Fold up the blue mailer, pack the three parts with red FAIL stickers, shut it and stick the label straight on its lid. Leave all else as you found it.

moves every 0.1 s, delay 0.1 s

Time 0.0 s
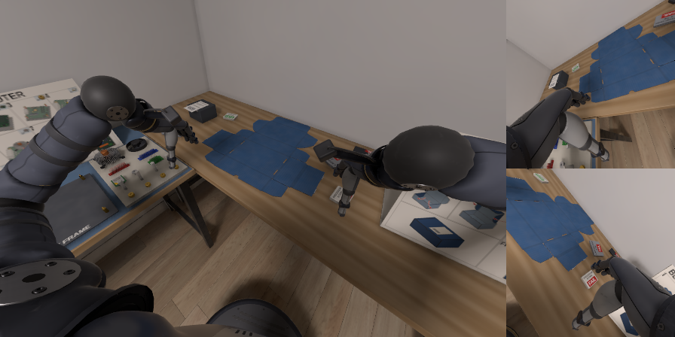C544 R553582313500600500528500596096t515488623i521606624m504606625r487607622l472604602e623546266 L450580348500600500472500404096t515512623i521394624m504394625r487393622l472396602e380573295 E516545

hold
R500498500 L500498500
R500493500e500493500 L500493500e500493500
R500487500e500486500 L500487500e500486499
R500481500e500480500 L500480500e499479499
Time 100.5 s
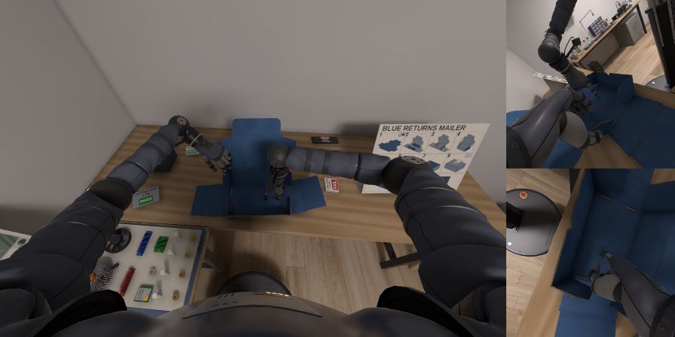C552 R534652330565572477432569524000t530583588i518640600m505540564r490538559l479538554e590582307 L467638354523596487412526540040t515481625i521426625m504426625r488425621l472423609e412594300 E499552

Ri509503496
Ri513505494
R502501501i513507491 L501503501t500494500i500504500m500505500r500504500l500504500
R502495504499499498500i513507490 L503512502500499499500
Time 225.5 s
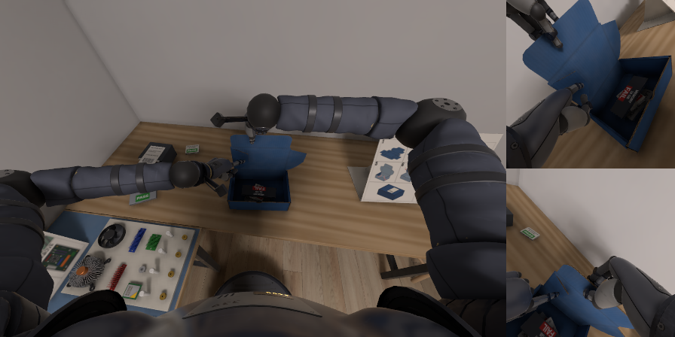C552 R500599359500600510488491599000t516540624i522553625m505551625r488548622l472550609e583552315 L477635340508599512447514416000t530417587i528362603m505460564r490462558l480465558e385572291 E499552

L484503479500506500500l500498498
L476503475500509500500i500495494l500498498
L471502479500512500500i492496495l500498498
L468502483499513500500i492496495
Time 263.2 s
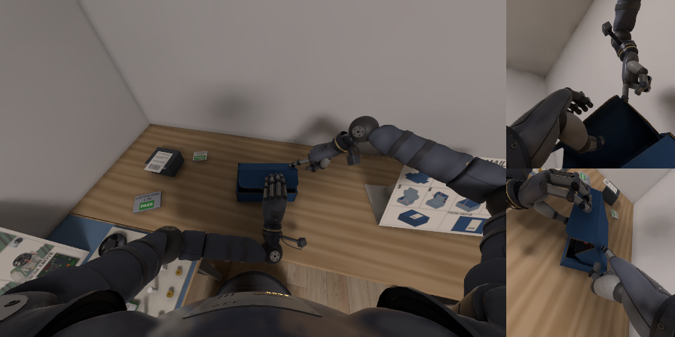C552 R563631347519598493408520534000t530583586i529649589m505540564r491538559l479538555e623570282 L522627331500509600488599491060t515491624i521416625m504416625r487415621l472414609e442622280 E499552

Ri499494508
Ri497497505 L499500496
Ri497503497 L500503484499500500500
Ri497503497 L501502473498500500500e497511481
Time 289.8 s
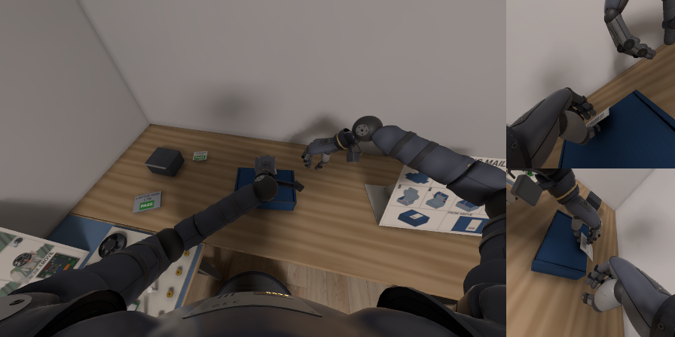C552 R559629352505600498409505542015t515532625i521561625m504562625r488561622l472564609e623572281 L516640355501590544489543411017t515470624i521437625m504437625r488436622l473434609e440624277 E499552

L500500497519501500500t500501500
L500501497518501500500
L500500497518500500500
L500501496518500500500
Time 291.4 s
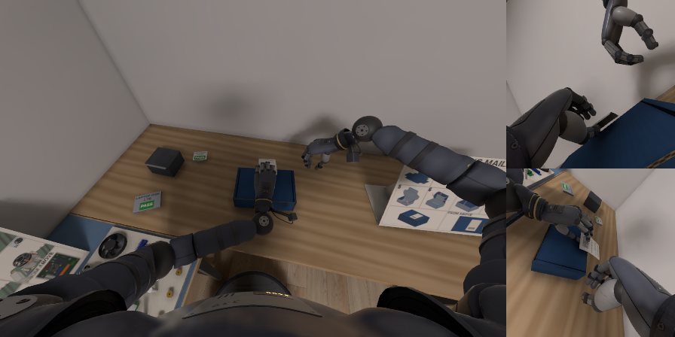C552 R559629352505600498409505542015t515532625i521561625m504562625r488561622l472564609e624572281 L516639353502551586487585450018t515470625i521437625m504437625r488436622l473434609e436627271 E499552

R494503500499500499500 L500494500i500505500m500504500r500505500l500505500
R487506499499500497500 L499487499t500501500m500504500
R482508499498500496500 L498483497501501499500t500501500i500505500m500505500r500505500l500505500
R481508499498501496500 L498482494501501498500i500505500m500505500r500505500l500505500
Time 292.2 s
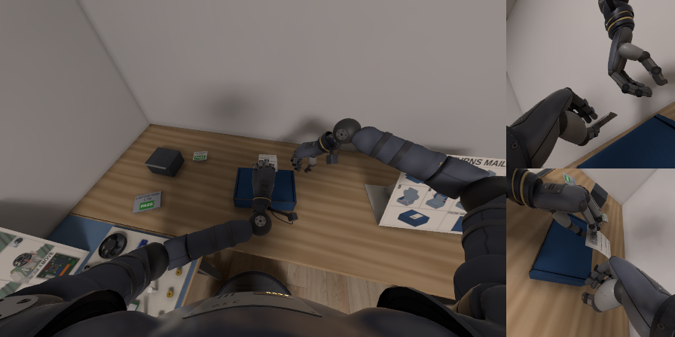C552 R548634352513599494410515542015t515532625i521561625m504562625r488561622l472564609e616575289 L515628349509548587491588453008t515470624i521447626m504447625r488446622l472445609e430626270 E499552

R482508499498500496500 L494491476505502497500t501492498i500503498m500499499
R482508499499500496500 L494495475505501498500t501487496i500504497m500500498
R488506499499500497500 L497497482t501488497
L499499493t501491497i499505498m500503499r500502500l500502500
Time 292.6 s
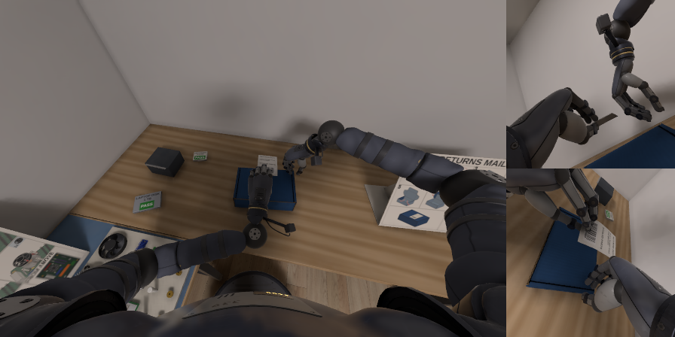C552 R540638351518598491411520541015t515532625i521561625m504562625r488561622l472564609e611577294 L513624339513541590494591459000t515462622i521450624m504447624r488451622l472449609e426627265 E499552

Lt501494499i499506498
Lm500504499
Lt501494498i500507497
R499499500 Lt501492497i500508497r500501500l500501500
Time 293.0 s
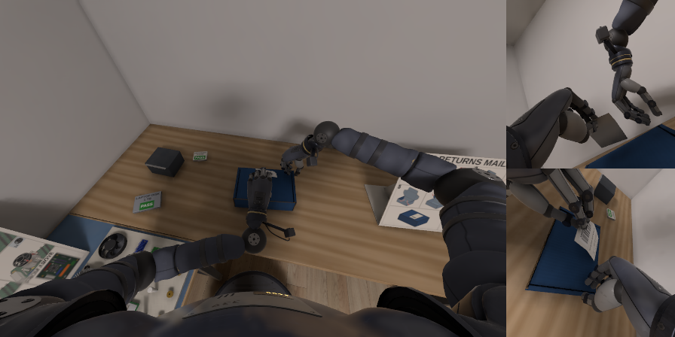C552 R540638351519598491412521542015t515532625i521561625m504562625r488561622l472564609e611577294 L512624338513541590494591459000t515461623i521450624m504448624r488452622l472451609e426627265 E499552

hold
R499499500 Li499507498
Lm501503499
hold
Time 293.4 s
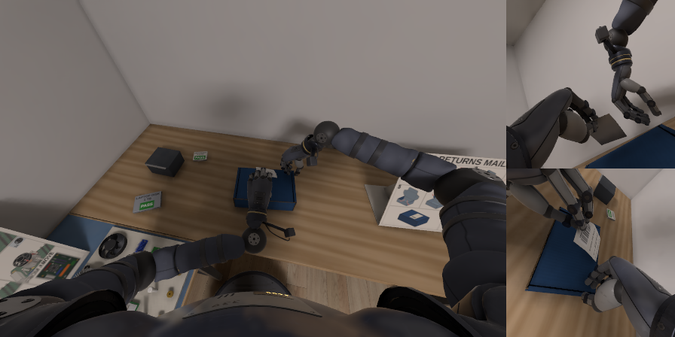C552 R540638351519598491412521542015t515532625i521561625m504562625r488561622l472564609e611577294 L513624338513541590494591459000t516462623i522451625m504449624r488453622l472451609e426627265 E499552

hold
R499500500500499500500 L499504499500500494500
R499500501 L499510499500500488500
R499500501500499500500 L499514498501500489500
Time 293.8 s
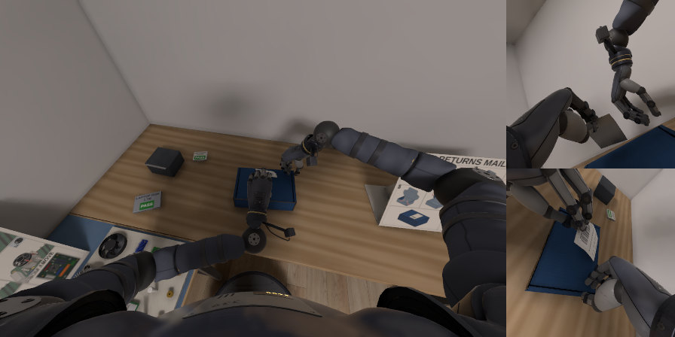C552 R540638351519598491411521541015t515532625i521561625m504562625r488561622l472564609e610577294 L513626338516540590502591459000t516462623i521451625m505449624r488453622l472451609e426628264 E499552

L499514497502500494500
L499514495500500498500
L500514495498500500500
L500513494497500500500
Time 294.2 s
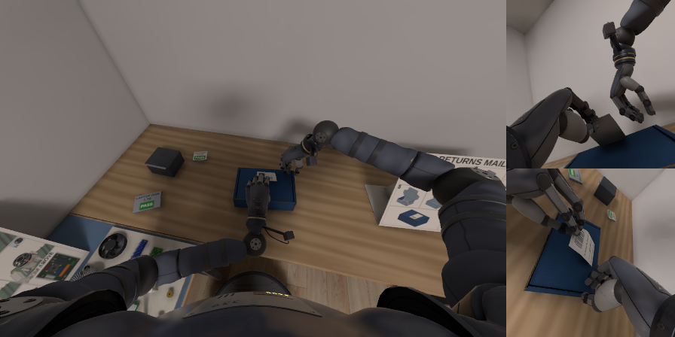C552 R540638352519598491411521540015t515532625i521561625m504562625r488561622l472564609e610577295 L512632336518539590506591459000t516462623i521451625m505449624r488453622l472451609e427629262 E499552

L500513494496500500500
L499513494494500500500e499501497
L499512494492500501500
L499512495490500501500
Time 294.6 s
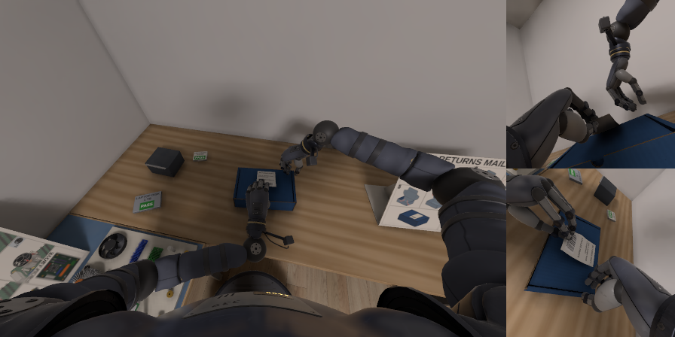C552 R540638352519598491411521540015t515532625i521561625m504562625r488561622l472564609e610577295 L512637334518545588506588454000t516462623i521451625m505449624r488453622l472451609e427629260 E499552

L500511496489500501500
L500507498492500501500
L500502499497500500500i499507497m500503499r500502499
hold
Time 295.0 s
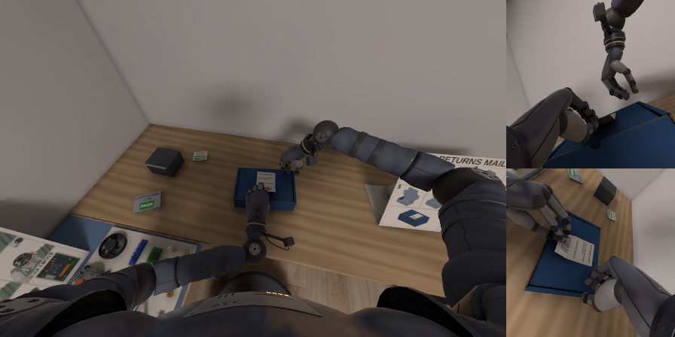C552 R540638352519598491411521540015t515532625i521561625m504562625r488561622l472564609e610577295 L512641333518556581505582443000t515462623i521452625m505449624r488452622l472451609e426630258 E499552

hold
hold
hold
R501500500 L500501500
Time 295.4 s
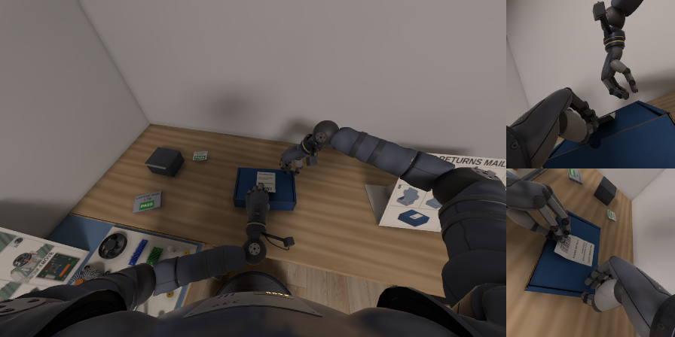C552 R540638352519598491411521540015t515532625i521561625m504562625r488561622l472564609e610577295 L512641332518555581505582443000t515462623i521452625m505449624r487453622l472451609e426630258 E499552

hold
L500501501
hold
hold
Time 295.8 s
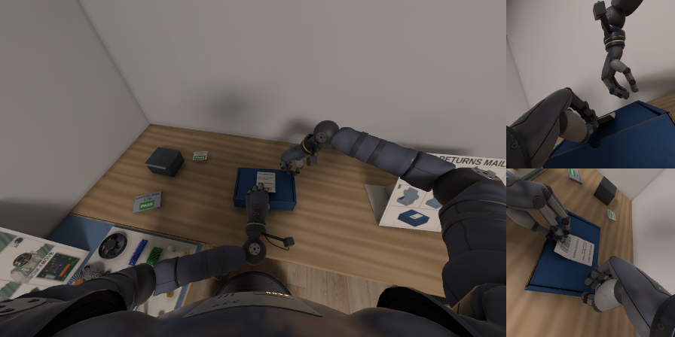C552 R540638352519598491411521540015t515532625i521561625m504562625r488561622l472564609e610577295 L512641333518555581505582443000t515462623i521452625m505449624r487453622l472451609e426630258 E499552

R489501500501498502500
R477502500502496504500e492503506
R465502499502494506500e486505510
R459502499502493508500
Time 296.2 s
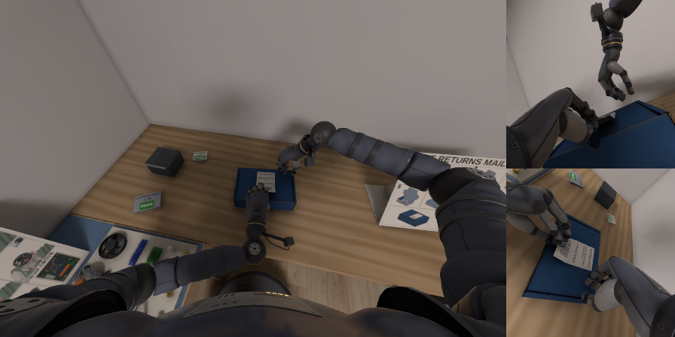C552 R531638352514599494408515536015t515532625i521561625m504562625r488561622l472564609e607578297 L512641333518555581505582443000t515463623i521452625m505449624r487453622l472451609e426630258 E499552

R458504499502493508500
R464506499503494506500
R475510500502497504500
R486513500501499502500
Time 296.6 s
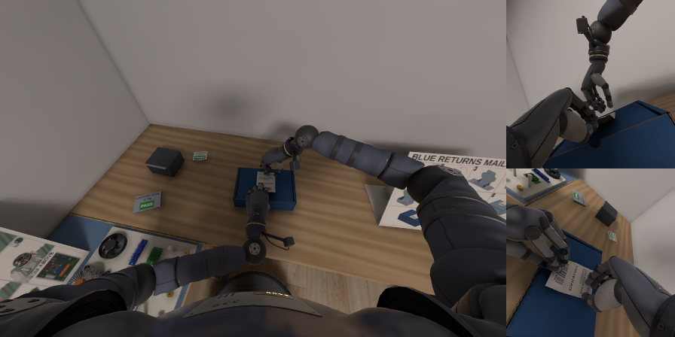C552 R517640351506600498404507529015t515532625i521561625m504562625r488561622l472564609e600583300 L512641333518555581505582443000t515463623i521452625m505449624r487453622l472451609e427630258 E499552

R493515499
R496514499
R498510499
hold
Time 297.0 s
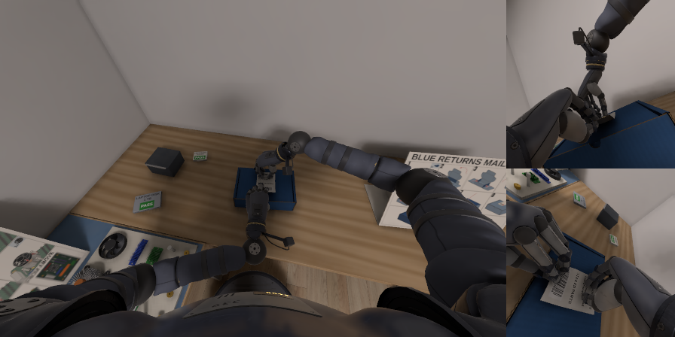C552 R513644352505600499404505528013t515531625i521558624m504560624r488561622l472564609e597585301 L512641333518555581505582443000t515463623i521452625m505449624r487453622l472451609e426630259 E499552

Ri501504502
Rt500501500m500502502 Lt502490497i499507497r501503498
Rt500502499i501505502 Lt501493498i499505498m500502499r501502499
Ri501506502m499503502 L500500501t500498500i500502500m500501500r500501500
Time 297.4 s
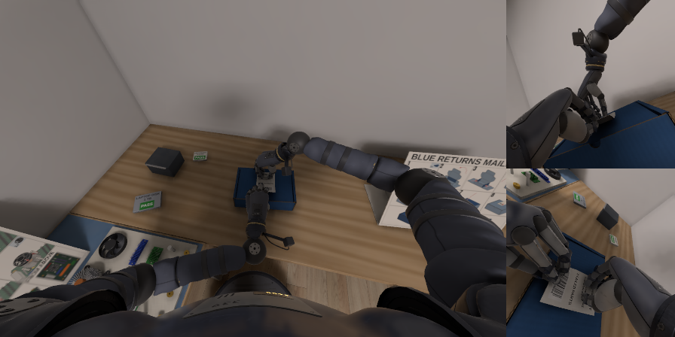C552 R513644352505600499404505529013t515531625i521558624m504560624r488561622l472564609e597585301 L512641333518555581505582443000t516463623i521452625m505450624r487453622l472451609e426630259 E499552

Ri500507502 Lt500501500i500499500m500499500r500499500l500499500
Ri500508502m499504502 Lt500502500i500498500m500497500r500498500l500497500
Rt500499501i501509503m500505503 Lt500503500i500494501m500496500r500495500l500496500
Ri501510503 Lt500504500i500495500m500495500r500495500l499495500
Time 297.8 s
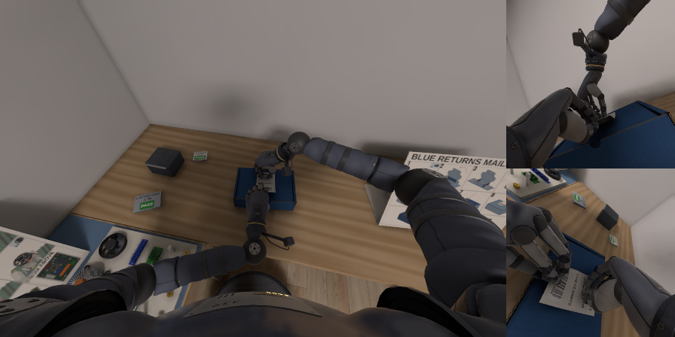C552 R513644352504600499404504528011t515533624i521558624m504559624r488561622l472564609e597585301 L512641333518555581505582443001t515465623i521450625m504447624r488451622l472449609e426630259 E499552

Rm500506503 Lt500508501i500487501m500491501r500486500l499486500
Ri501511503 Lt500509501i500490500m500491501l500490500
Ri501512503m500506503 Lt500509501r500492500l500492500
Lt500507500i500497500r500496500l501495500
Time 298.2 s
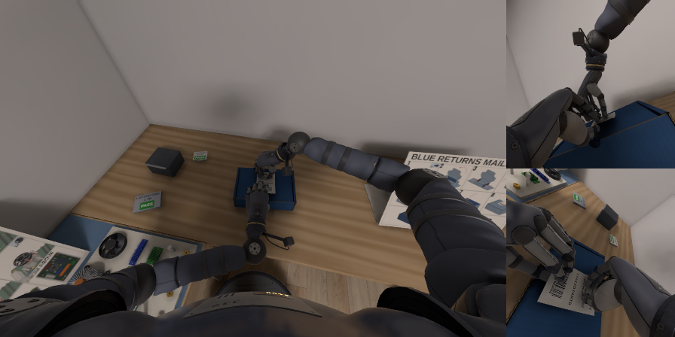C552 R513644352504600500404504528012t515532625i521558625m504560625r488561622l472564609e598585301 L512641333518555581505582443021t515474624i521438625m504438625r488438622l472437609e426630259 E499552

Ri501513503m500507503 Lt501505500
L500499501l501498500
Ri500514503 L499497501
Ri500514502m499507503 L499496502t501501501
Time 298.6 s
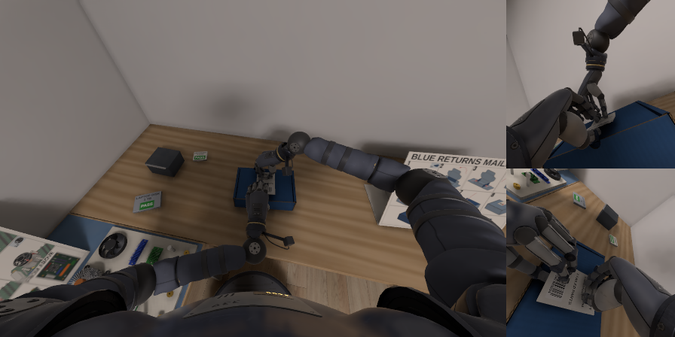C552 R513644352504600500404504529013t515532625i521559625m504560625r488561622l472564609e597585301 L512641333518555581505582443026t515478624i521437625m504437625r487436622l472434609e426630259 E499552

Ri500514502 L499497503t500496500
Ri501514502 Lt500492500
Rm500507503
Lt500495500
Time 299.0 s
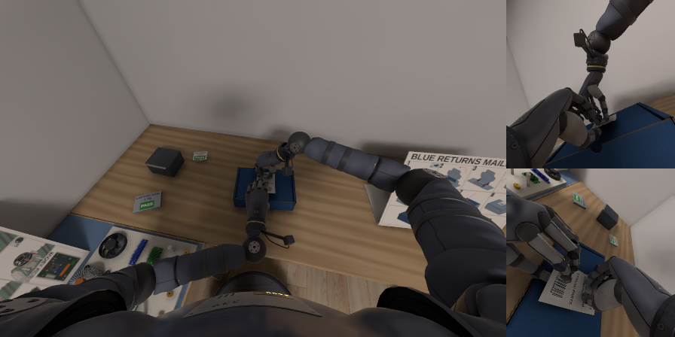C552 R513644352504600500404504528014t515532625i521562625m504561625r488561622l472564609e598585301 L512640334518555581505582443021t515473624i521437625m504437625r487436622l472434609e426630259 E499552

L499500502499500500500
Rm500508503 L499500503493500501500
L499500504487499503500
L500500504483499503500
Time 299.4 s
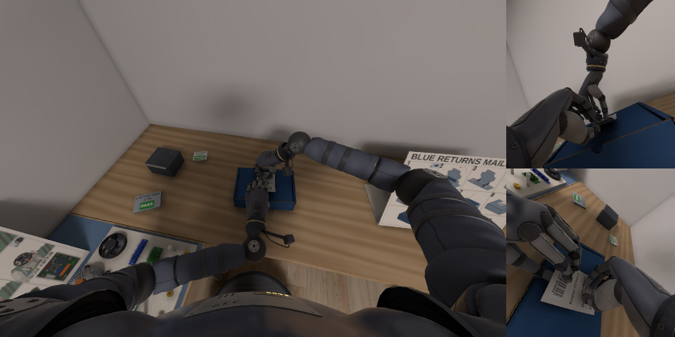C552 R513644352504600500404504528015t515532625i521562625m504561625r488561622l472564609e598585301 L512640334517561578505578438018t516470624i521437625m504437625r487436622l472434609e427630259 E499552

L500500504481500503500e506499506
Ri500510503 L500500504481500503500e507499510
L500500505482500504500
L501501505481501504500
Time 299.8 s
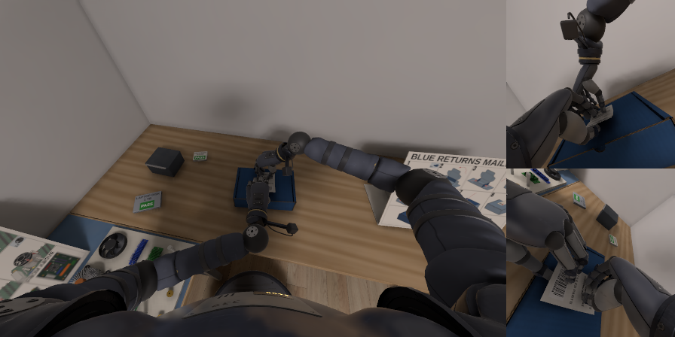C552 R513644352504600500404504529015t515532625i521562626m504562625r488561622l472564609e598585301 L512640334513580559502559419018t516470624i521437625m504437625r487436622l472434609e430630262 E499552

L501502505481501503500
L500502504481500503500
Ri501511502m499506502 L500502503482500503500
L500502502483501503500
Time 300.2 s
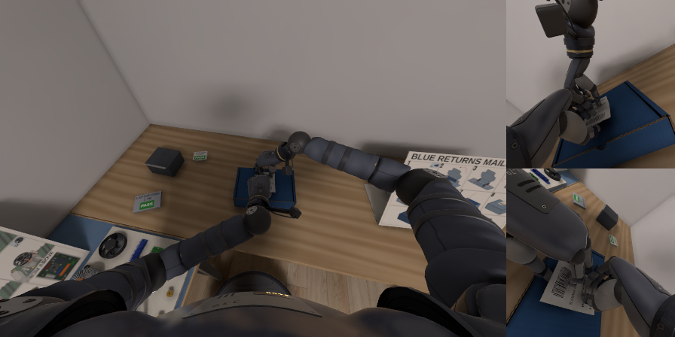C552 R513644352504600499404504528015t515532625i521561626m504562626r488561622l472564609e598585301 L512641335508594532498532405018t516470624i521437625m504437625r487436622l472434609e436629267 E499552

L500502501485501503500e510495513
Ri501510501 L499501499490501502500
Rm500505502 L499500497494500501500
L499500494
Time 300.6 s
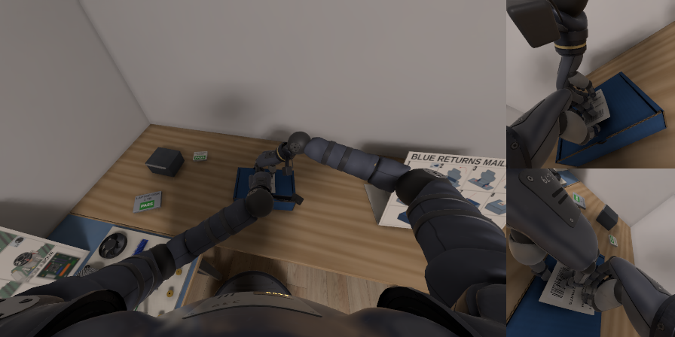C552 R513644352504600499404504528015t515532625i521562625m504563625r488561622l472564609e597585301 L512642333506598517496517402018t516470624i521437625m504437625r487436622l472434609e439628270 E499552

L499500494
Rm500504503 L499500496
hold
Ri500508502
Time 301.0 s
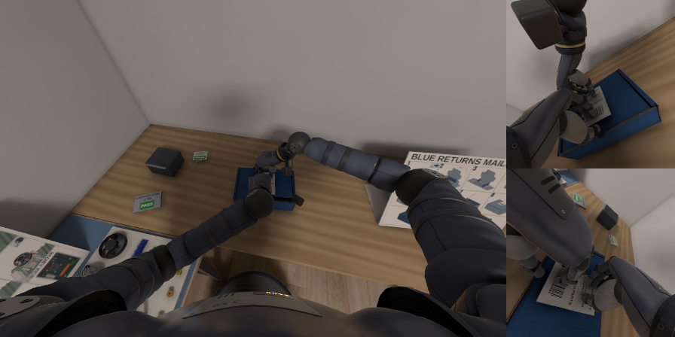C552 R513644352504600500404504528016t515532625i521563625m504562625r488561622l472564609e598585301 L512642331506599516496516401018t516470624i521437625m504437625r487436622l472434609e439628269 E499552

L500501502
R502507499i500507502
R508496498i500506502 L500497501
R517484498m500504502 L500493500
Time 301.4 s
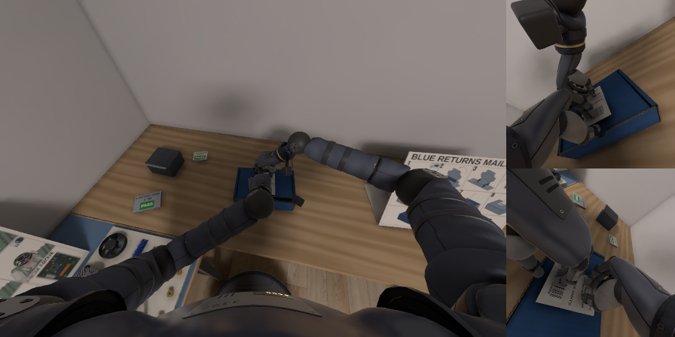C552 R513644352504600500404504528017t515532625i521566626m504563626r488561622l472564609e599585300 L512642331505599516496516401018t516470624i521437625m504437625r487436622l472434609e439628269 E499552

R533479498i500497500 L500490499
R547481496i500493498m500497498e533483482 L501491501499500500500
R554485495i500493498m500496498 L504494515497501502500
R555486496m500496498 L507498532495502503500
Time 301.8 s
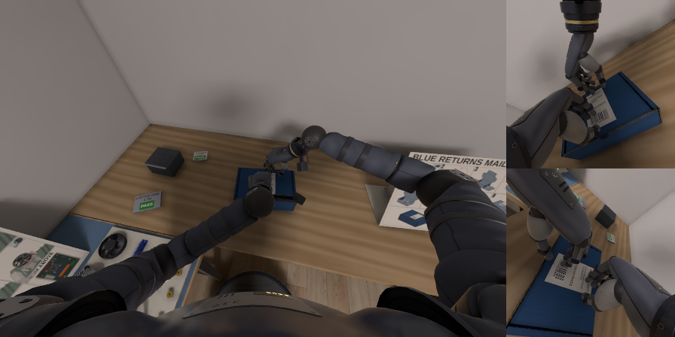C552 R529636350505600499404505528017t515532625i521564626m504564627r488561622l472564609e611579293 L512638331505599514496515401018t516470624i521437625m504437625r487436622l472434609e442627272 E499552

R554487497 L508501540493503504500
R552488497 L507503538493503503500e514484527
R544489496 L504508527495502502500e508488519
R534491496 L501513517497500501500
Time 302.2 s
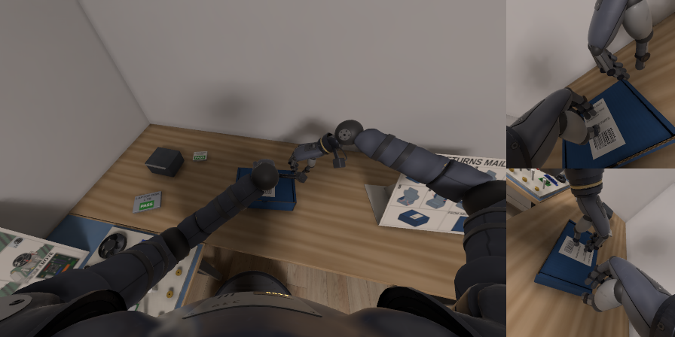C552 R551631348505600499404505529015t515532625i521562625m504562625r488561622l472564609e622574281 L515639346501600505492505400018t516470624i521437625m504437625r487436622l472434609e447621282 E499552

R518495498 L500510507
R506498500
L500501500
hold
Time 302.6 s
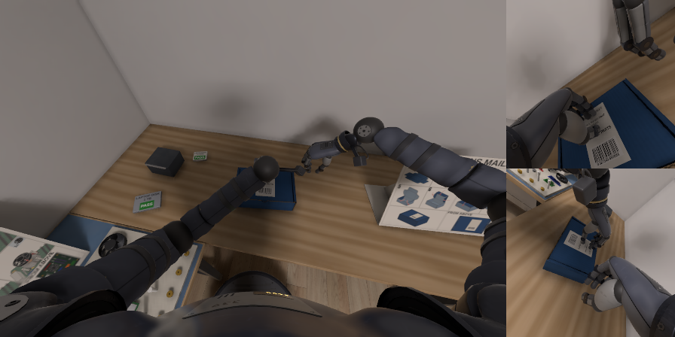C552 R558629347505600499404505528015t515532625i521562625m504562625r488561622l472564609e624572279 L515642349500600503492503400018t516470624i521437625m504437625r487436622l472434609e448620283 E499552

Rt500496500i500503500m500504500r500504500l500504500 L500501500t499504500i500495500m500496500r500496500l500496500
Rt500488500i500512500m500512500r500513500l500510500 L500505499500501500500t499513500i500487500m500487500r500490500l500488500
Rt500480500i500520500m500515500r500519500l500517500 L500509499t500520500i500479500m500481500r500483500l499480500
Rt500476499i500524500m500519500r500524500l499523499 L500511500t500525500i500475500m500476500r500477500l499479499
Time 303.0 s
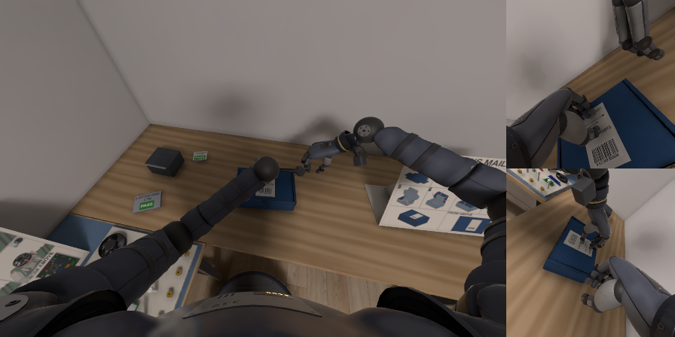C552 R558629348505600499404505528029t515525625i521569625m504569625r487569622l472570610e624572280 L515643349500600503491503400033t515477625i521429625m504429626r487430622l472427610e448621282 E499552

Rm500518500l500518499 L500510500t500524500i500477500m500479500r500480501l500481496
L499510499t500521499i500482499m500481500r500482499l501489497
L499510497t500520498i500492499m500488499l501494498
Rt500499500 Lt501515497i500498500l501497499
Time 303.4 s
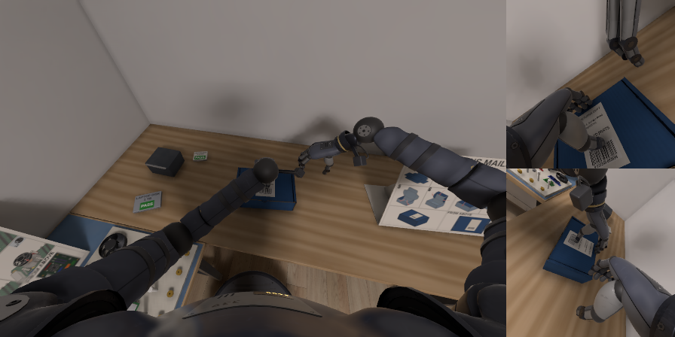C552 R558629348505600499404505528069t515505624i521589625m504589626r487589622l472592608e624573280 L516645350501600503491503400083t515502625i521402625m504406625r487405622l472404607e448621282 E499552

L499508498t501508498m500494501r500498500l500498499
L499508498m500495501l500498499
L499507498t500501500i500501500m500495502
L499507498t500499501m500495502
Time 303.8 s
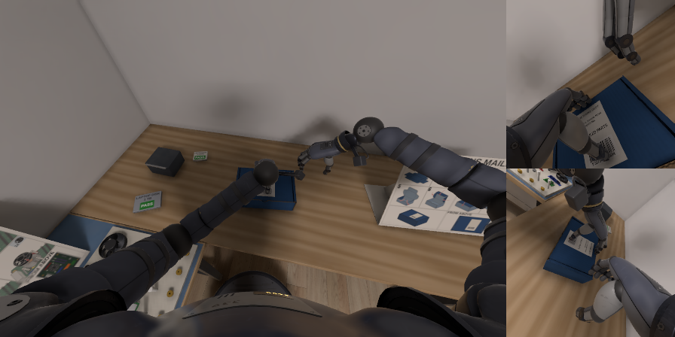C552 R558629348505600499404505528070t515504624i521589625m504589625r487590622l472592608e624573280 L516645349500600505491505400095t515512623i521401625m504402624r487401622l473403606e447622281 E499552

L499507498t500497501
L498508498t500496501
Lt500493502i500502501m500501501
L499508499t500488503i500505501m500504501
